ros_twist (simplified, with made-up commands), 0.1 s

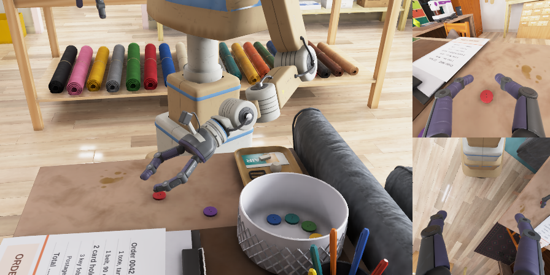R 347 2 318, 0 0 -100, 0 100 0, 126, tips 0 -74 146, 0 74 147. L 413 408 48, 92 0 -38, -3 -100 -9, 40, tips 0 34 147, 0 -22 147. Camera 727 1023 538, -51 -70 -49, -81 59 0

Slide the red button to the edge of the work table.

right_twist: {linear: {x: 0.000, y: 0.000, z: 0.000}, angular: {x: 0.00, y: 0.00, z: 0.00}}
right_gripper: {position: 0.126}
right_thumb: {thumb_x: 0.000, thumb_y: 0.000, thumb_z: 0.000}
right_index: {index_x: 0.000, index_y: 0.000, index_z: 0.000}
left_twist: {linear: {x: 0.011, y: 0.005, z: -0.038}, angular: {x: -0.27, y: 0.16, z: 0.38}}
left_gripper: {position: 0.023}
left_thumb: {thumb_x: 0.000, thumb_y: -0.043, thumb_z: -0.005}
left_index: {index_x: 0.000, index_y: 0.005, index_z: -0.009}
